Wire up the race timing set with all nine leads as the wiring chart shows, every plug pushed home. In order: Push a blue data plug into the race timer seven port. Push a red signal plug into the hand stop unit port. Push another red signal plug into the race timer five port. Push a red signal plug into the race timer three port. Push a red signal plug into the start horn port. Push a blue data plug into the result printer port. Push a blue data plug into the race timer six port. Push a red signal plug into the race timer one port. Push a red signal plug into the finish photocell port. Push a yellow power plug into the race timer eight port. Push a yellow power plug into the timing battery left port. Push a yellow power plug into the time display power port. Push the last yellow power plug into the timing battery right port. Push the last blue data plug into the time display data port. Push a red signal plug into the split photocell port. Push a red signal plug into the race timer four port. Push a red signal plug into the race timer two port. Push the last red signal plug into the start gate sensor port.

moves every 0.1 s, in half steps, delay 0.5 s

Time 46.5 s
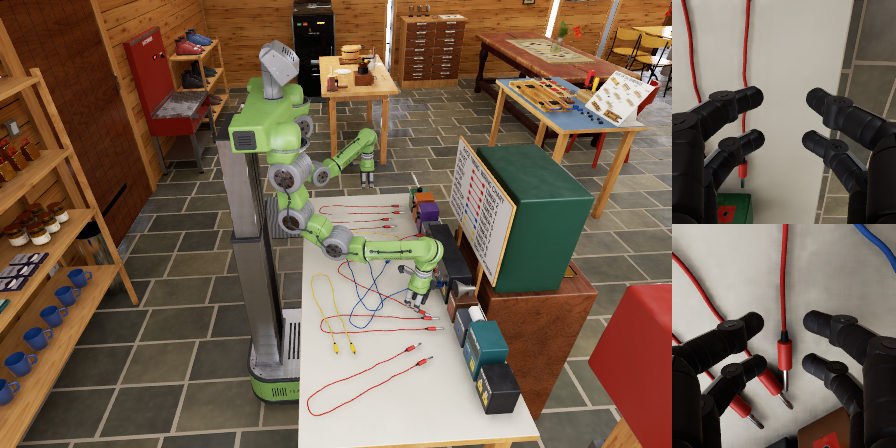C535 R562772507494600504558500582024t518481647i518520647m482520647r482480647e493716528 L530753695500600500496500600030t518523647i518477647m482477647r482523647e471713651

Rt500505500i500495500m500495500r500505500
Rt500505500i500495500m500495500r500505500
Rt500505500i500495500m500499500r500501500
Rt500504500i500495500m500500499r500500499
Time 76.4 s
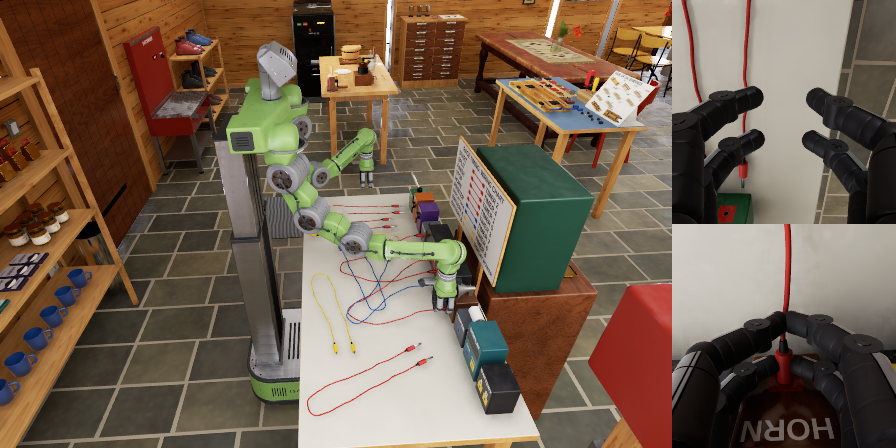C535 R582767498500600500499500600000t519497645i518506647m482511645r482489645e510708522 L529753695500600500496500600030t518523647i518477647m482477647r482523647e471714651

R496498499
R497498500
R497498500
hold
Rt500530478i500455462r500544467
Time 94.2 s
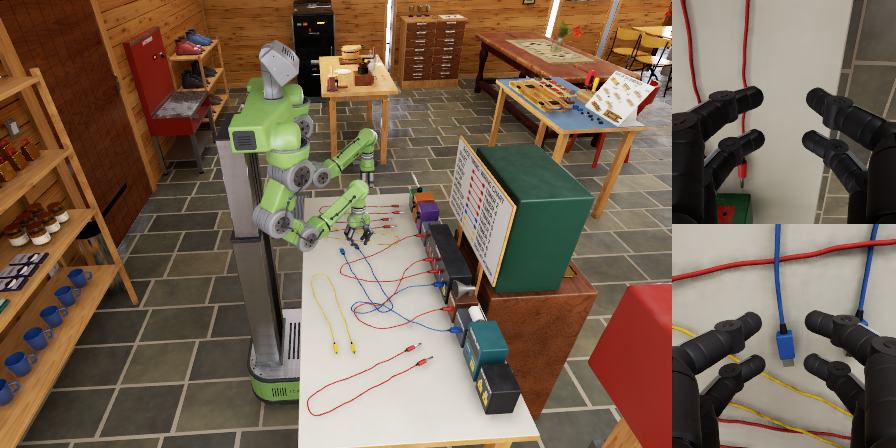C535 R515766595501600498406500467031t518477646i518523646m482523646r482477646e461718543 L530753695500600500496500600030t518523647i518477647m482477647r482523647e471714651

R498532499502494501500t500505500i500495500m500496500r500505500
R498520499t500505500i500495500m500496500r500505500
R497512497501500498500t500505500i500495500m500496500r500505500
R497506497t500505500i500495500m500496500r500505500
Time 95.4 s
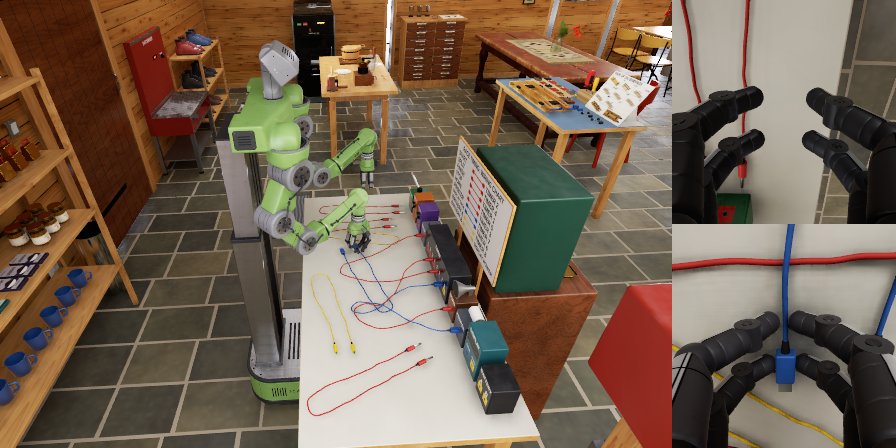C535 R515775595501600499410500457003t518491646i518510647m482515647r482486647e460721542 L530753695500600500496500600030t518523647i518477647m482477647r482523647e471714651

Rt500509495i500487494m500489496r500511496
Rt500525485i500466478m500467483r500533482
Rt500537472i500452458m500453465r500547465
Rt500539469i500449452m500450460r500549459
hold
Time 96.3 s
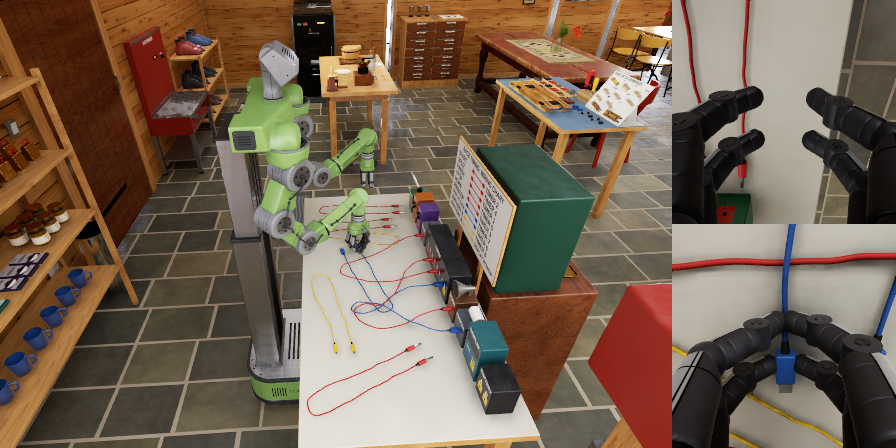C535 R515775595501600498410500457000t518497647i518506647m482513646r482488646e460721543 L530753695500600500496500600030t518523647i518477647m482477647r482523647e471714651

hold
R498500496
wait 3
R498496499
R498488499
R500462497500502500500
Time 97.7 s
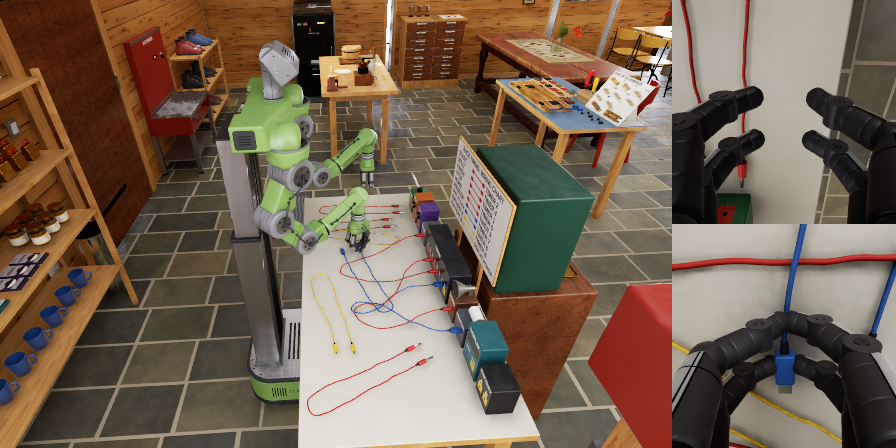C535 R515772595501600498410500457000t518497646i518506647m482513645r482488646e460720542 L530753695500600500496500600030t518523647i518477647m482477647r482523647e471714651

R539500429498564499500
R540500435498564499500
R542500439498564499500
R544500443498564499500
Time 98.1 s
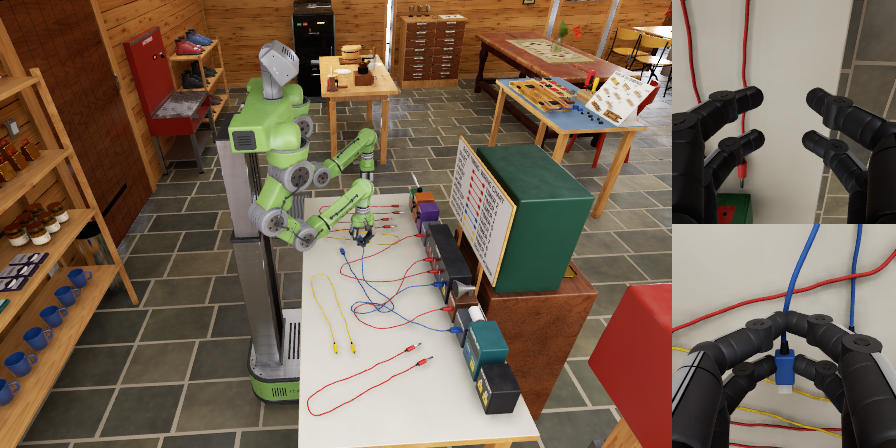C535 R521759582500600499400500490000t518497646i518506647m482513645r482488646e459716541 L530753695500600500496500600030t518523647i518477647m482477647r482523647e471714651

R545498444498564499500
R548498446498562499500
R553500447500562500500
R555498447500564500500
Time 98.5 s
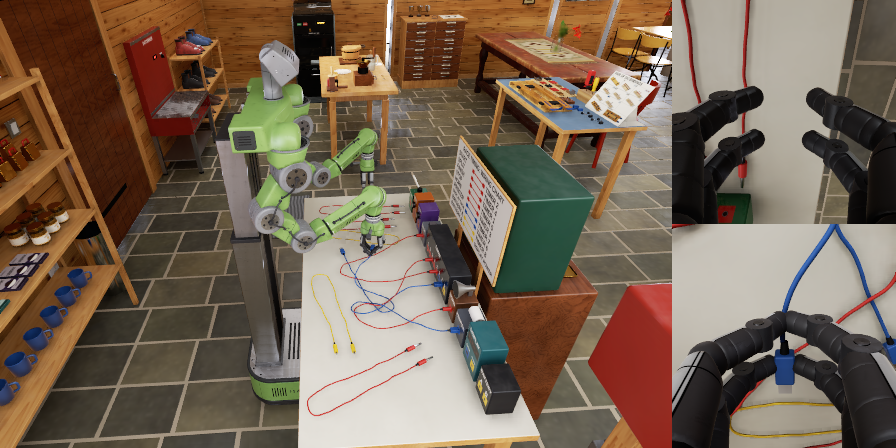C535 R529759568499600499407499536000t518497646i518506647m482513645r482488646e461717541 L530753695500600500496500600030t518523647i518477647m482477647r482523647e471714651

R561498446498564499500
R568502444500562497500
R576506443500560497500
R580516449498552499500
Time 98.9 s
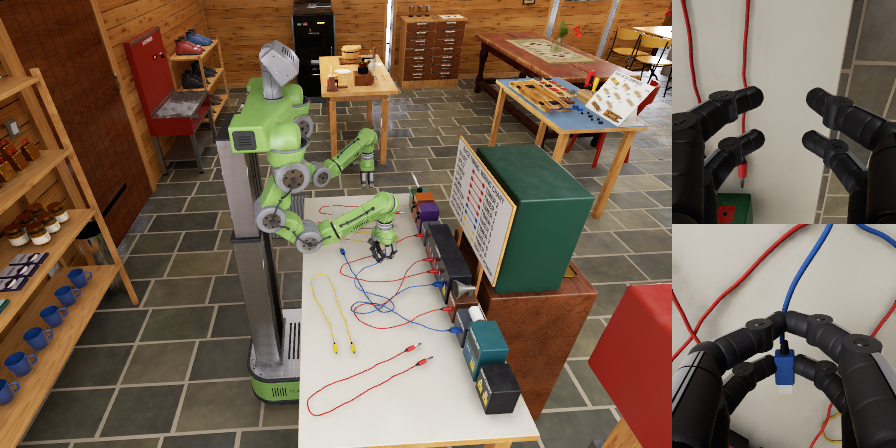C535 R538759558499600499428500570000t518497646i518506647m482513645r482488646e467718542 L530753695500600500496500600030t518523647i518477647m482477647r482523647e471714651

R577526459498538499500
R560532476500520497500
R540532491
R518520499500500497500
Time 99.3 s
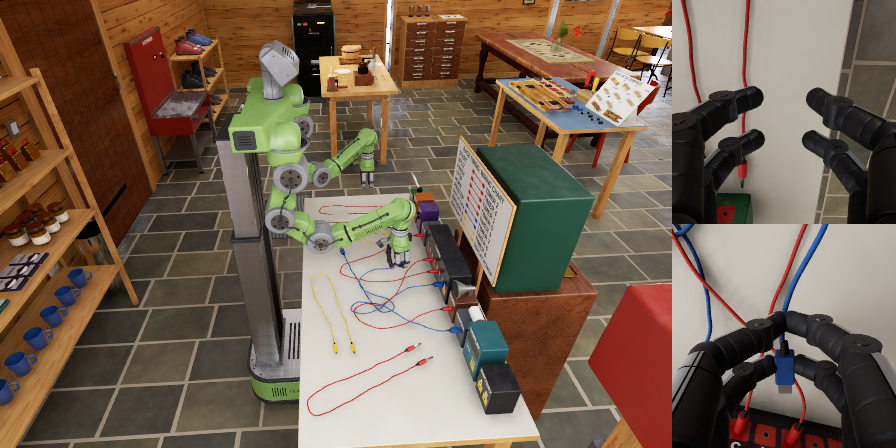C535 R551759547498600500467499594000t518497646i518506647m482513645r482488646e478719541 L530753695500600500496500600030t518523647i518477647m482477647r482523647e471714651

hold
hold
hold
hold
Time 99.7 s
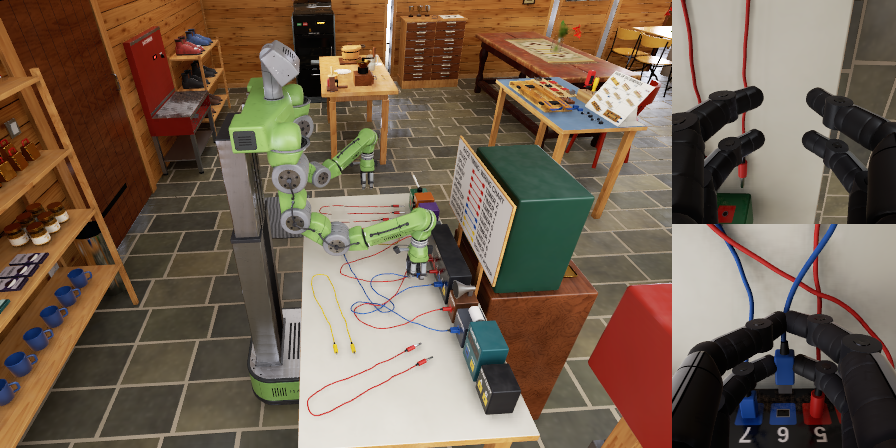C535 R568765538498600500496500600000t518497646i518506647m482513645r482488646e494719539 L531753695500600500496500600030t518523647i518477647m482477647r482523647e471714651

R501500498
R518500499499498502500
R533500501497498503500
R533500501
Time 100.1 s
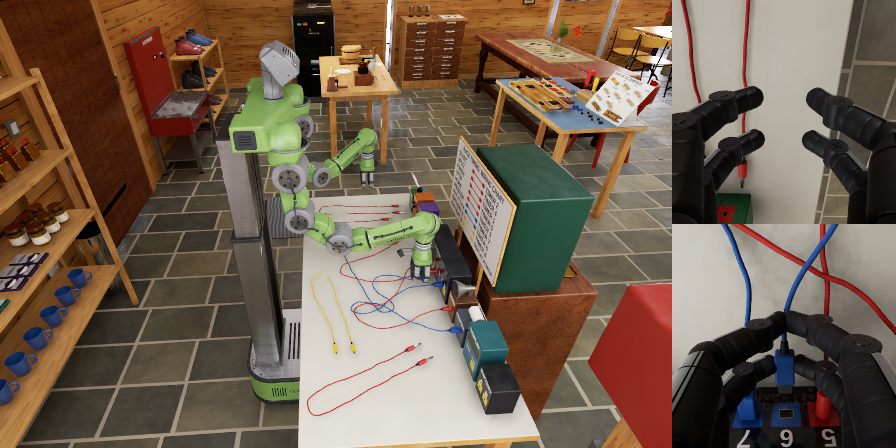C535 R569767538499600500496500600000t518497646i518506647m482513645r482488646e494719539 L530753695500600500496500600030t518523647i518477647m482477647r482523647e471714651

R523500500
R513498500
R510498500
R511498499
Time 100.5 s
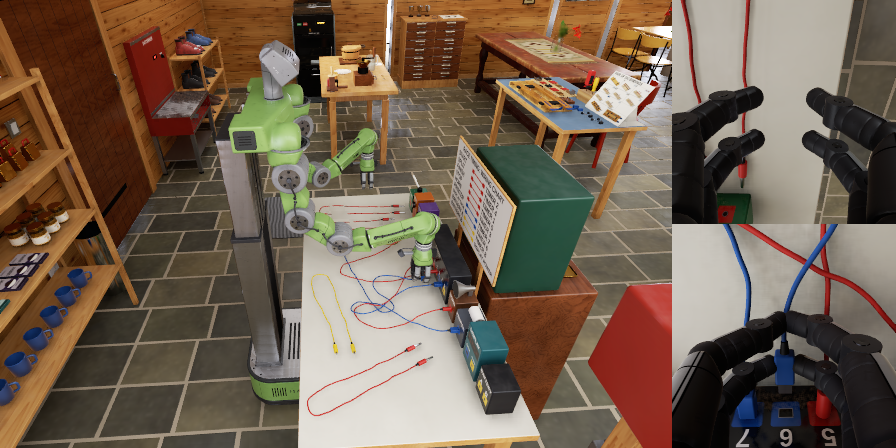C535 R572767538498600499495501600000t518497646i518506647m482513645r482488646e498718539 L530753695500600500496500600030t518523647i518477647m482477647r482523647e471714651

R510500498
R505502497
hold
hold
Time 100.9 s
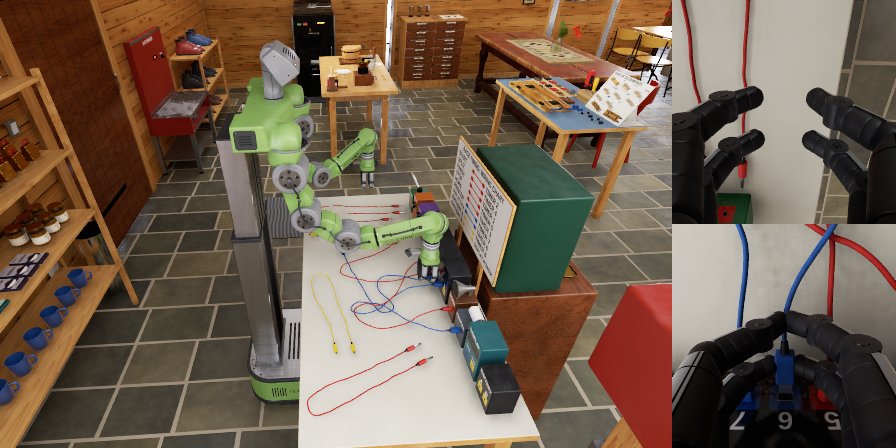C535 R576768538497600499495501600000t518497646i518506647m482513645r482488646e501716539 L530753695500600500496500600030t518523647i518477647m482477647r482523647e471714651

R504500498
R511500499
R521498499
R524498499
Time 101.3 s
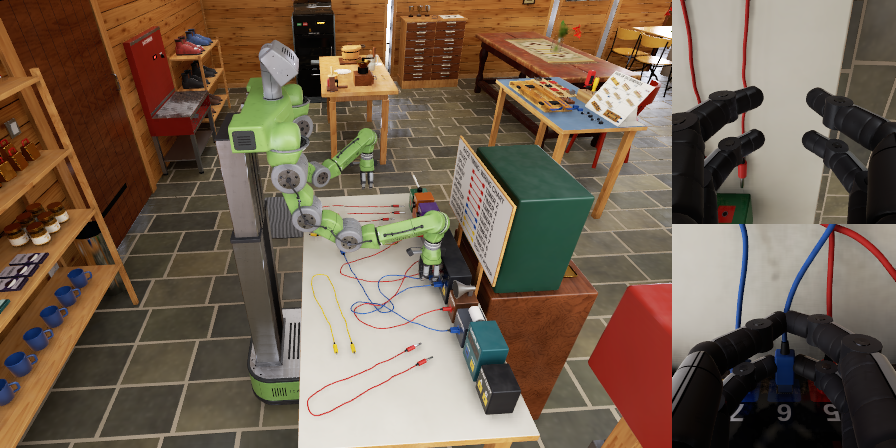C535 R578767538498600499495501600000t518497646i518506647m482513645r482488646e503716539 L530753695500600500496500600030t518523647i518477647m482477647r482523647e471714651

R521496499
R521496499
R518494499
R520494498
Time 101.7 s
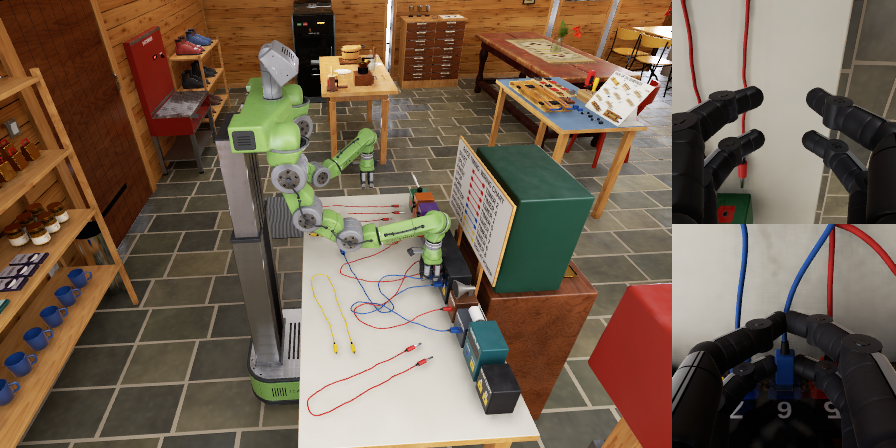C535 R579767538497600499495501600000t518497646i518506647m482513645r482488646e505715539 L530753695500600500496500600030t518523647i518477647m482477647r482523647e471714651

hold
hold
R518496499
hold
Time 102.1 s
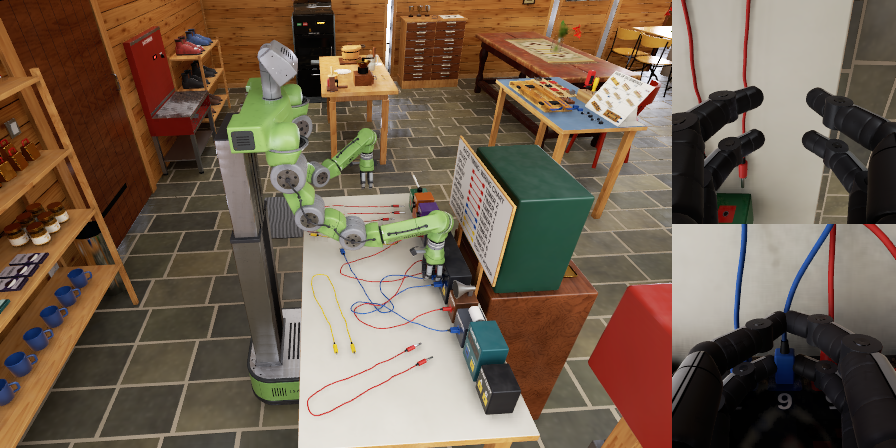C535 R581767538497600499495501600000t518497646i518506647m482513646r482488646e507713539 L530753695500600500496500600030t518523647i518477647m482477647r482523647e471714651

hold
R506496499
R496498499
R493498499
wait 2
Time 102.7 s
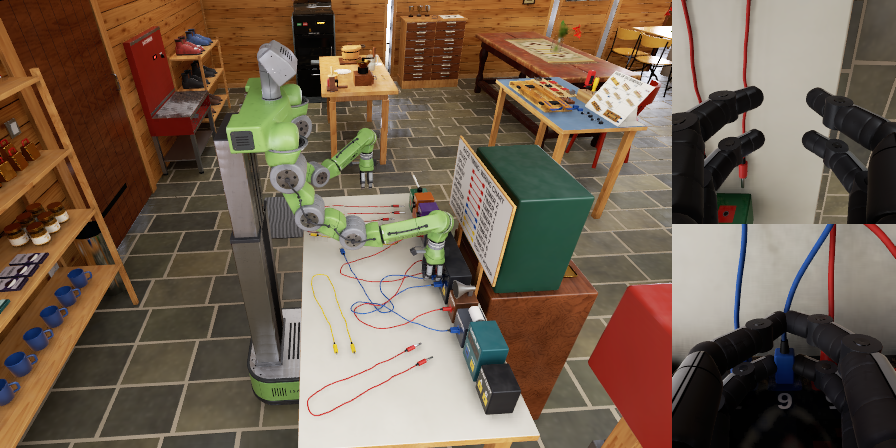C535 R581767538497600498495501600000t518497646i518506647m482513645r482488646e507713539 L530753695500600500496500600030t518523647i518477647m482477647r482523647e471714651

hold
R497498500t500536471i500451454m500452461r500548460
Rt500526481i500461469m500462474r500539473
R497498500t500502495i500488491m500485493r500515493
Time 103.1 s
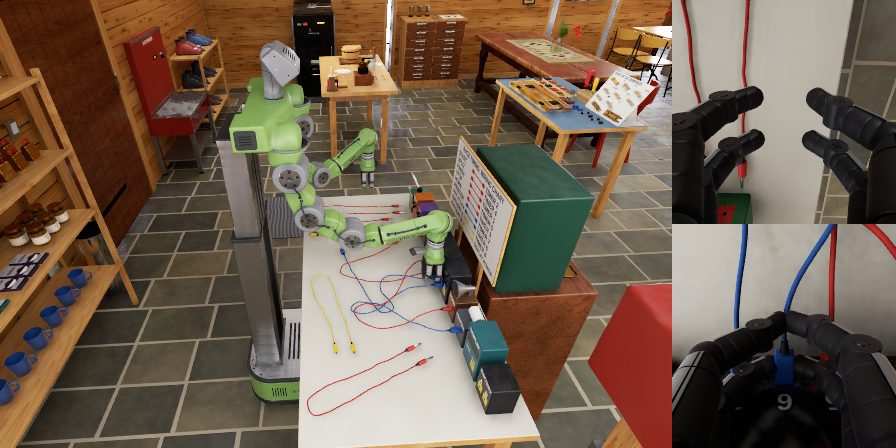C535 R580767538498600498495502600000t518497646i518506647m482513645r482488646e505714539 L531753695499600500496500600030t518523647i518477647m482477647r482523647e471714651

Rt500485500i500511499m500505500r500494500
R497496500t500482501i500516500m500508501r500491501
Ri500518502m500509501r500491501
R498492499t500494501i500510502m500506501r500491501
R497488497i500502501r500492501
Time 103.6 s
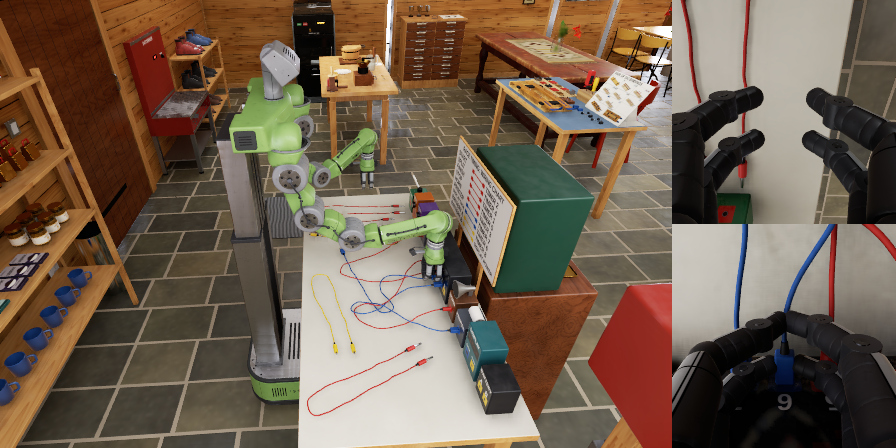C535 R580767538498600499495501600000t518497646i518506647m482513646r482488646e505715539 L530753695500600500496500600030t518523647i518477647m482477647r482523647e471714651

R490472490i500499500
R482458478m500500501
R467458442502496501500m500499500r500501500
R456470405500494503500r500503500
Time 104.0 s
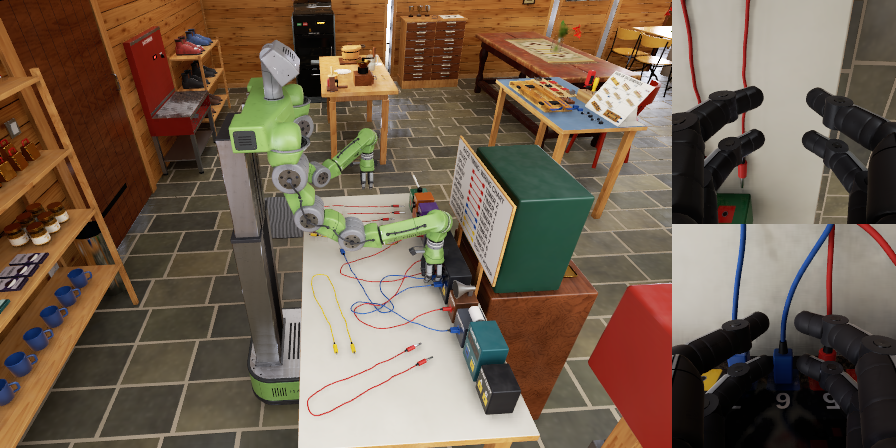C535 R580766539498600499495501600022t518480647i518518646m482518646r482483646e505714539 L530753695500600500496500600030t518523647i518477647m482477647r482523647e471714651

R450488383500490503500
R451498376500486503500
R451504373500482503500r500501500
R452504374499482504500r500501500
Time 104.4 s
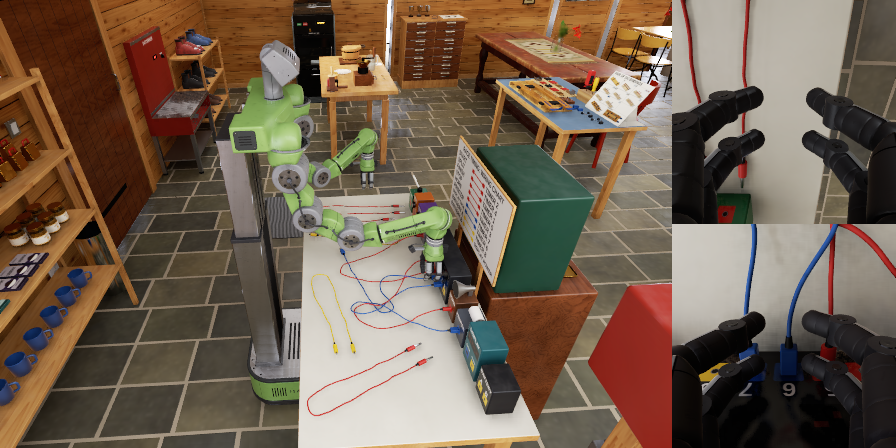C535 R578760535498600499494501600026t518479647i518521647m482522647r482476647e502713537 L530753695500600500496500600030t518523647i518477647m482477647r482523647e471714651

R451506376499482504500
R451504376497480503500
R451504376497482503500
R453506380499484502500
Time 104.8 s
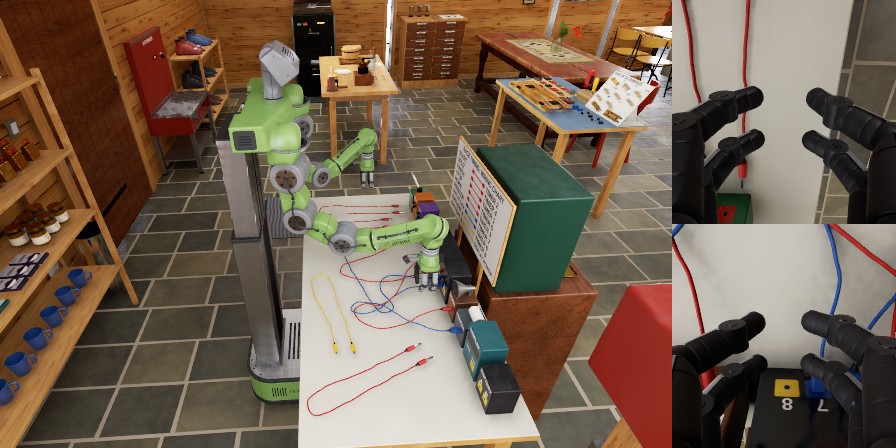C535 R569758515497600500488500599025t518479647i518521647m482521647r482479647e498713531 L530753695500600500496500600030t518523647i518477647m482477647r482523647e471714651

R458512392499486502500
R463520411499490502500
R475530442
R487536469497498500500
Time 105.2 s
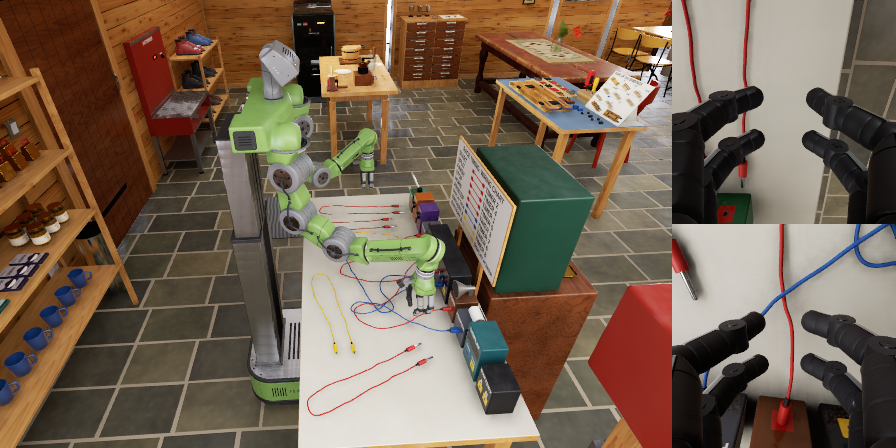C535 R559759489495600499474499597025t518479647i518521647m482521647r482479647e494712521 L530753695500600500496500600030t518523647i518477647m482477647r482523647e471714651

R495526491
hold
hold
hold
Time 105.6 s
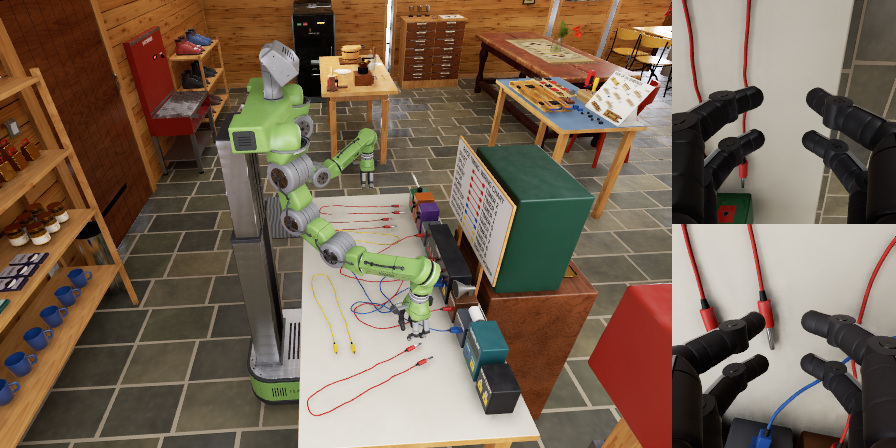C535 R550762465494600499464498593025t518479647i518521647m482521647r482479647e493711511 L530753694500600500496500600030t518523647i518477647m482477647r482523647e471714651

hold
hold
R499498502
hold
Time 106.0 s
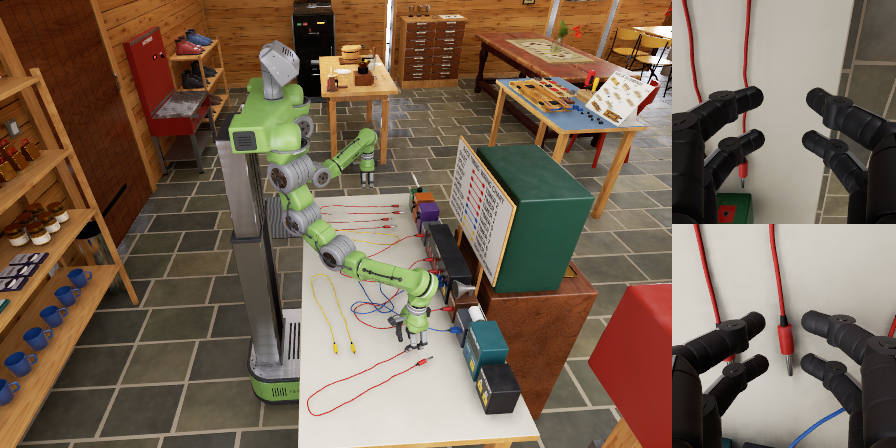C535 R549767462493600498464499593025t518479647i518521647m482521647r482479647e492712511 L530753694500600500496500600030t518523647i518477647m482477647r482523647e471714651

R497498503
hold
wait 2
R489508494500492500500
R482518491500486500500
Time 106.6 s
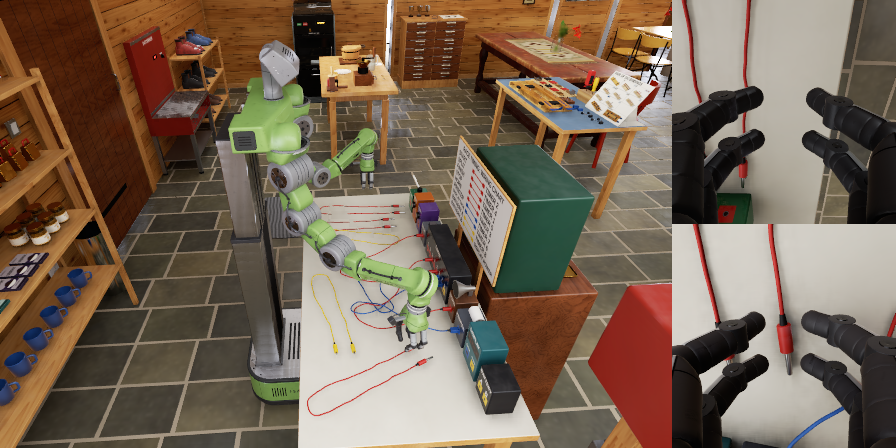C535 R549767462493600498464499593025t518479647i518521647m482521647r482479647e492712511 L530753694500600500496500600030t518523647i518477647m482477647r482523647e471714651

R482524493500486500500
R491522495498490499500
R496514499
R497504500500498500500
hold
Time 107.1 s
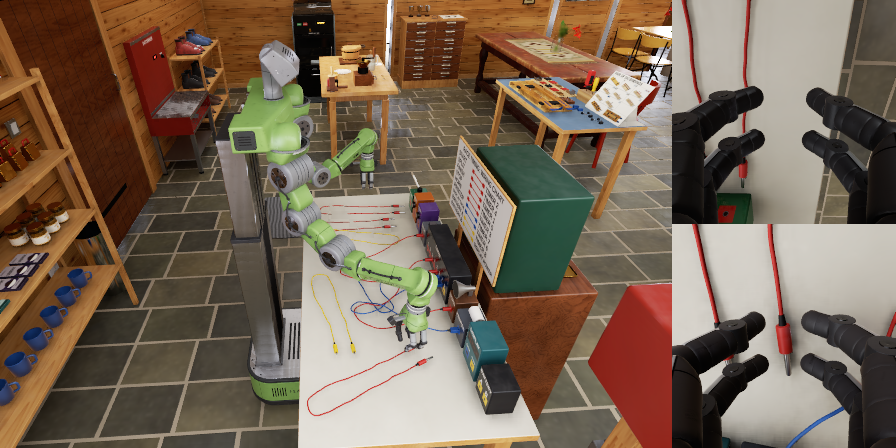C535 R547768462493600498461499592025t518479647i518521647m482521647r482479647e491713511 L530753694500600500496500600030t518523647i518477647m482477647r482523647e471714651

hold
R497510500498500499500t500503500i500497500m500497500r500503500
R497522500t500506500i500495500m500495500r500505500
R499522502i500495500m500495500r500505500
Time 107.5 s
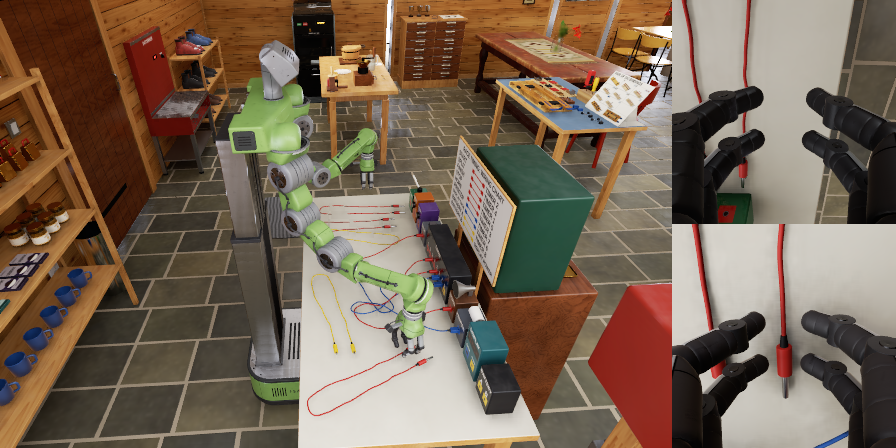C535 R546772461494600497455500589025t518479647i518521647m482521647r482479647e490715512 L530753694500600500496500600030t518523647i518477647m482477647r482523647e471714651

R499514502t500506500i500495500m500495500r500505500
Rt500505500i500495500m500495500r500505500
Rt500505500i500495500r500505500
Rt500505500i500495500m500495500r500505500
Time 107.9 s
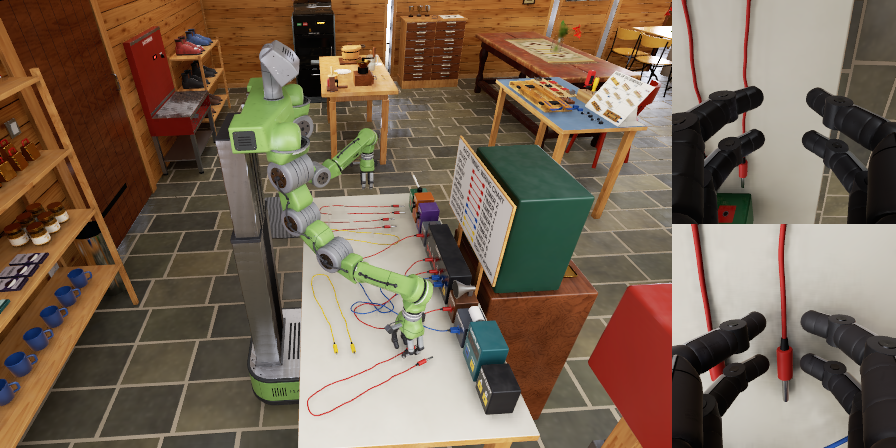C535 R546774461494600497455500589021t518482647i518518647m482519647r482482647e490715512 L530753694500600500496500600030t518523647i518477647m482477647r482523647e471714651

Rt500505500i500495500m500495500r500505500
Rt500505500i500495500m500500501r500499500
Rt500504500i500495500m500501500r500499500
Rt500504498i500495498m500494498r500507498
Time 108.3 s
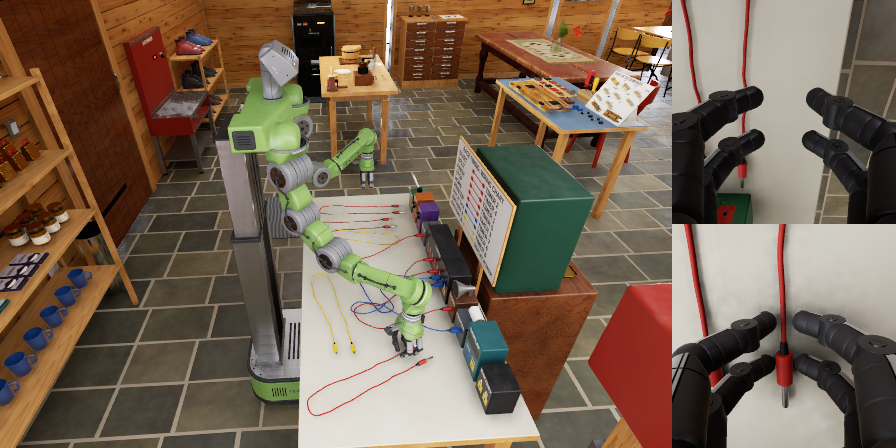C535 R546775461495600497455501589010t518488647i518513647m482515646r482486647e490716512 L530753695500600500496500600030t518523647i518477647m482477647r482523647e471714651

Rt500515492i500479488m500477490r500524489
Rt500526483i500464474m500461477r500539476
Rt500532476i500456462m500453465r500547464
hold
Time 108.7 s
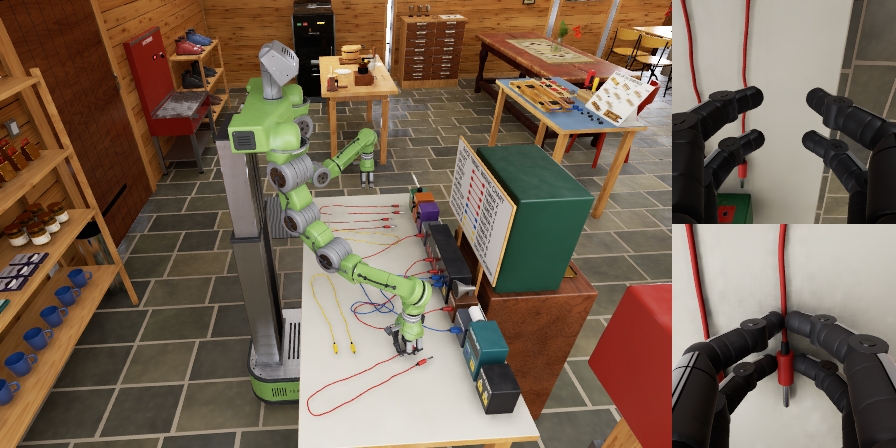C535 R546775461495600497455501589000t518494647i518508647m482514647r482487647e490716512 L530753695500600500496500600030t518523647i518477647m482477647r482523647e471714651

hold
Ri500456463
hold
hold
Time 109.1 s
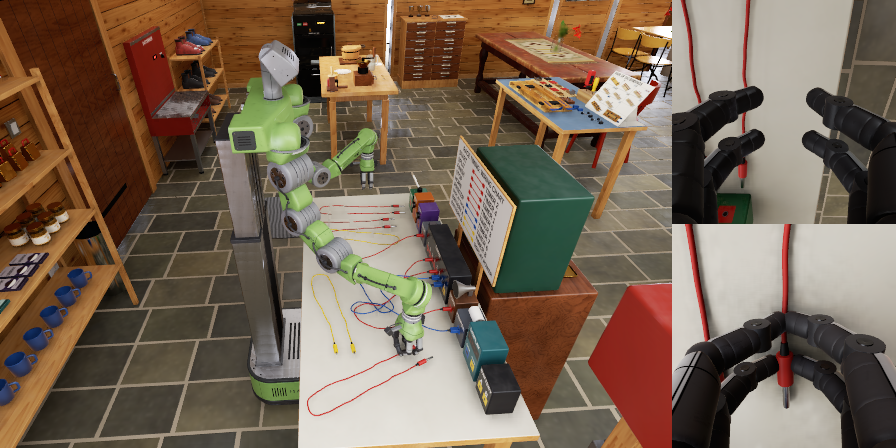C535 R546775461495600496455501589000t518497646i518506646m482512645r482489646e490716512 L530753695500600500496500600030t518523647i518477647m482477647r482523647e471714651

R496500502
R496486502
R497456503
R499422507500502500500
R499392520500504500500
R502372535500506500500
R506368553498508496500
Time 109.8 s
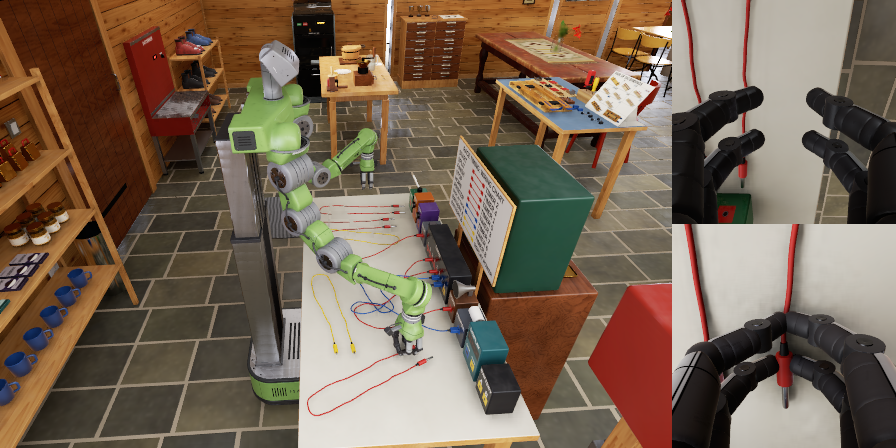C535 R546775461494600497455500589000t518497645i518506646m482511645r482489646e490716512 L530753695500600500496500600030t518523647i518477647m482477647r482523647e471714651

R506374569496508492500
R507394590492510481500
R509414610489512473500
R516448626493512477500
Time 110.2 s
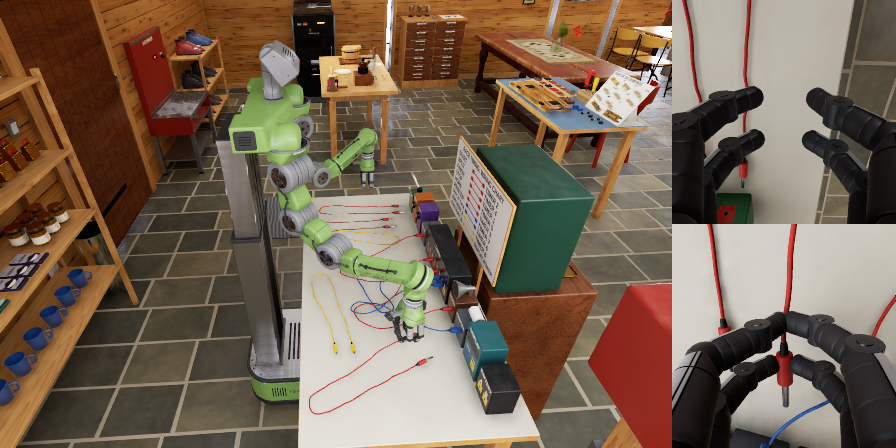C535 R546758463495600496457501590000t518497645i518506646m482511645r482489646e490712512 L530753694500600500496500600030t518523647i518477647m482477647r482523647e471714651

R525476635504512485500
R531498638511512493500
R531506638513512497500
R526510639513512500500
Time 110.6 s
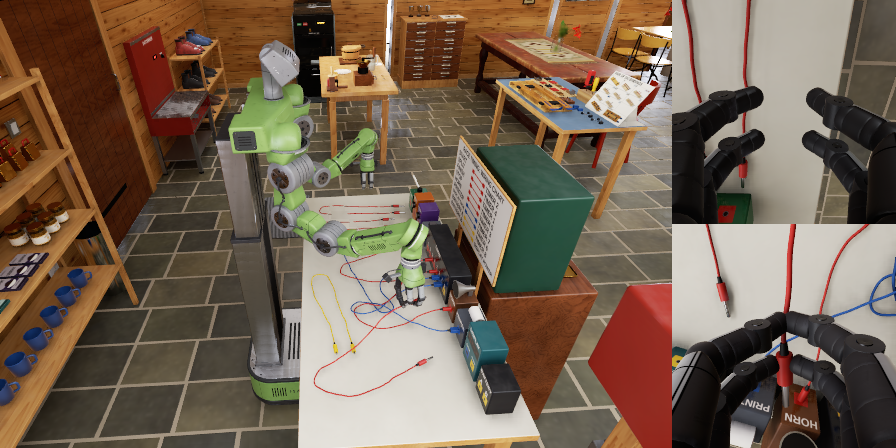C535 R548734479505599491463510592000t518497645i518506646m482511645r482489646e487704519 L530753694500600500496500600030t518523647i518477647m482477647r482523647e471714651

R518508640514512501500
R500508641514512501500
R482508640512514502500
R471518638509514508500
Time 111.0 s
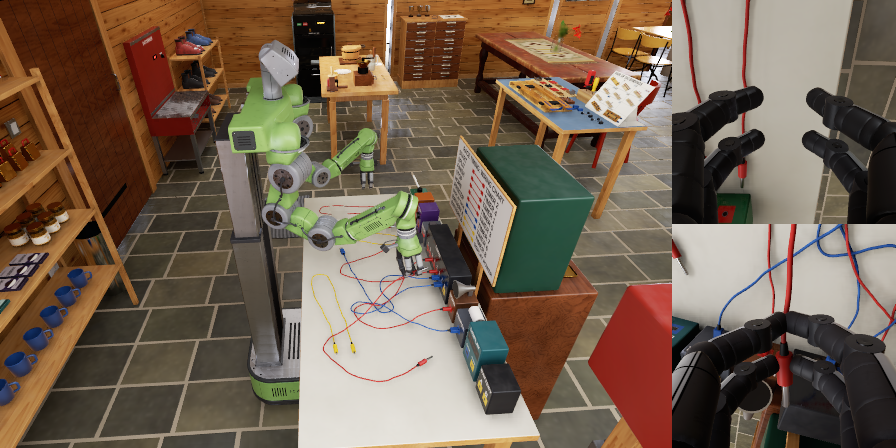C535 R554729507514599491473513595000t518497645i518506646m482511645r482489646e482706530 L530753695500600500496500600030t518523647i518477647m482477647r482523647e471714651

R472530634509512515500
R488552626505510522500
R510570618501510524500
R529584608500510516500
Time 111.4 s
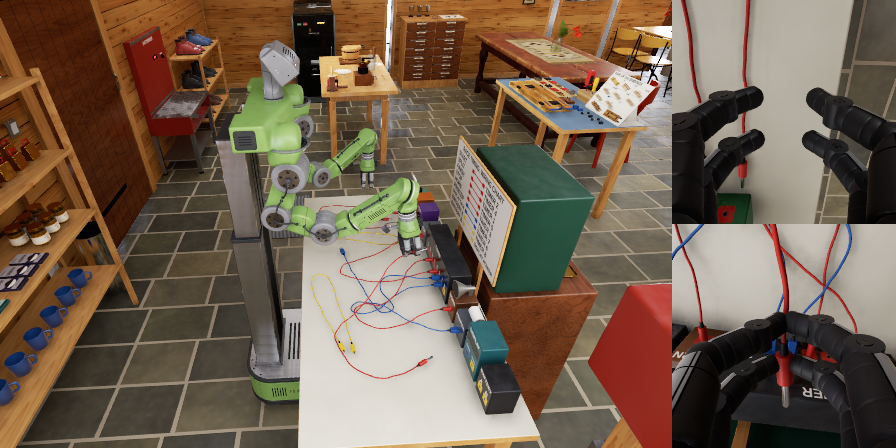C535 R556731539512599498483504598000t518497645i518506646m482511645r482489646e480706539 L530753695500600500496500600030t518523647i518477647m482477647r482523647e471714651

R542590595501508506500
R545588572503506500500
R542580549
R537568527503502497500
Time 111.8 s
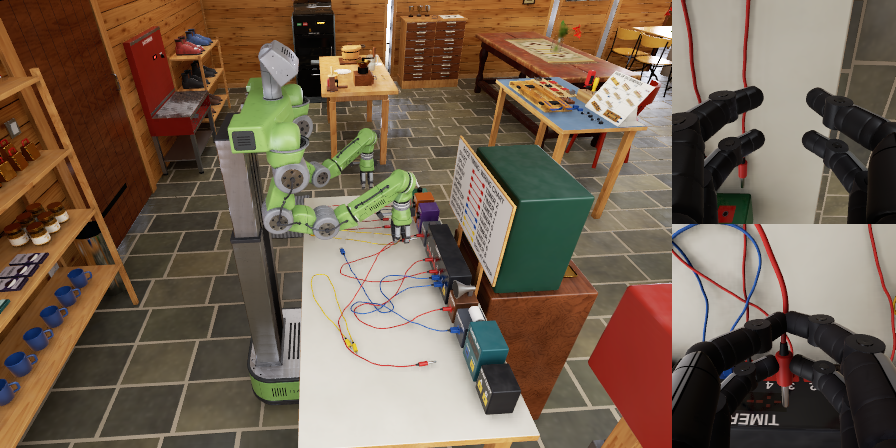C535 R554741566499600500491500600000t518497645i518506646m482511645r482489646e485706547 L530753695500600500496500600030t518523647i518477647m482477647r482523647e471714651

R531550509503502497500
R517526501
R505508497
hold
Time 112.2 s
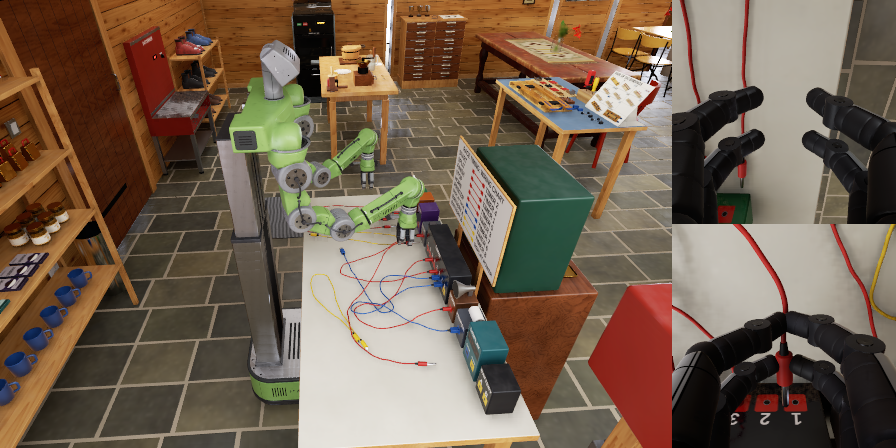C535 R562758581495600499495500600000t518497645i518506646m482511645r482489646e494714553 L531753695500600500496500600030t518523647i518477647m482477647r482523647e471714651

hold
hold
hold
R498500496
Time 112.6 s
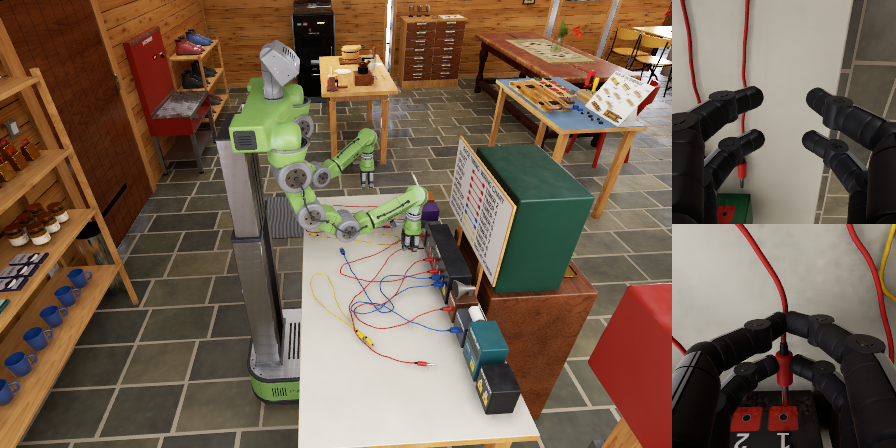C535 R567767584495600500496500600000t518497645i518506646m482511645r482489646e499717556 L530753695500600500496500600030t518523647i518477647m482477647r482523647e471714651

R499500494
hold
hold
hold
R510502500499502492500
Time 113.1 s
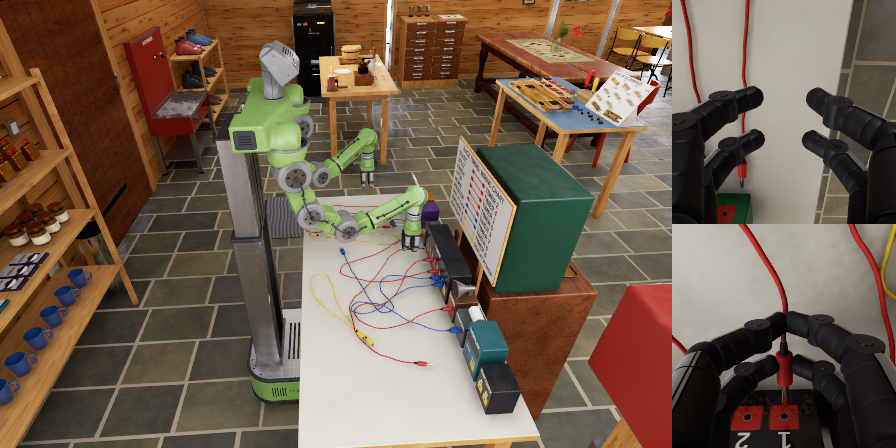C535 R567767583496600500496499600000t518497645i518506646m482511645r482489646e499718555 L530753695500600500496500600030t518523647i518477647m482477647r482523647e471714651

R519504502498504486500
R517504501500502490500
R511500499
R510498498501500498500
R511498499
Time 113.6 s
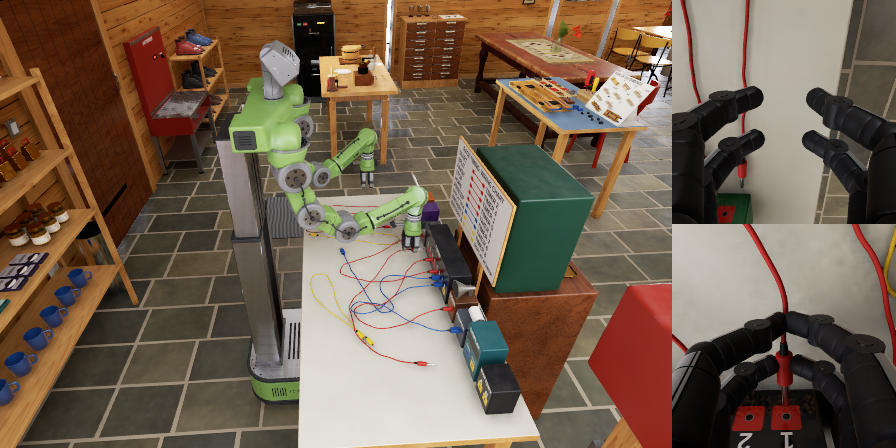C535 R567767583496600500496499600000t518497645i518506646m482511645r482489646e499718555 L530753695500600500496500600030t518523647i518477647m482477647r482523647e471714651

hold
hold
hold
hold
